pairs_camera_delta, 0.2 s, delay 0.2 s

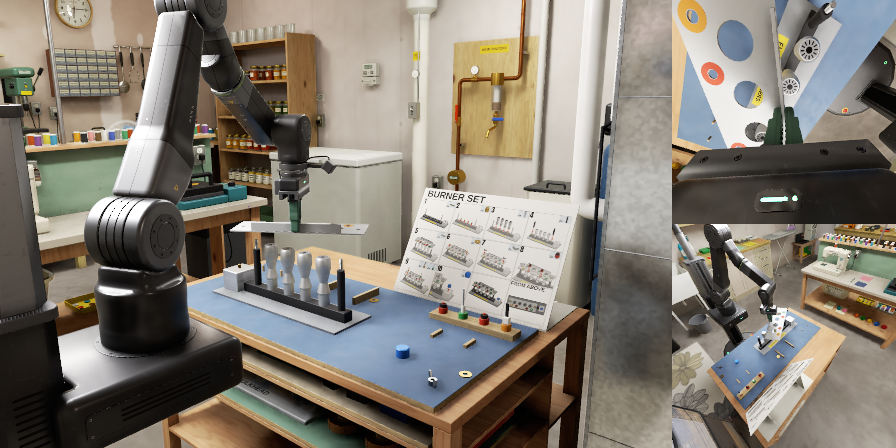R -96 5 1340, 1 97 22, -18 22 -96, 3. Base. Camera 524, -2 -97 -22

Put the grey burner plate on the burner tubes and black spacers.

position x=-30 y=+24 z=-21 rotation rx=+0.8 ry=+27.9 rz=+6.4 grip=-3
